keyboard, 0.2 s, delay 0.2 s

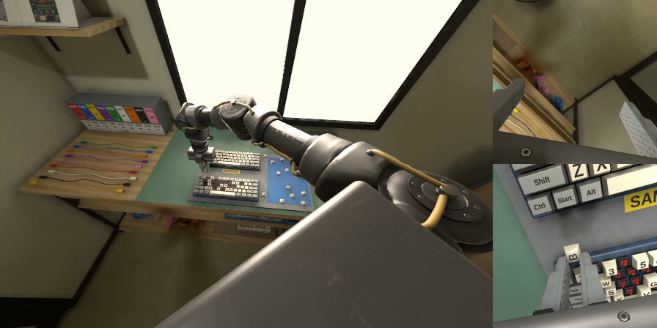R -196 619 484, -1 99 -15, 99 -1 -12, 13. L -584 262 2, 0 100 0, -84 0 -54, 110. Head -33 50. Camera 1457, 0 77 64, 100 0 0

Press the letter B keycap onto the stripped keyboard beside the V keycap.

R> d17 r4 s19 e17 x10
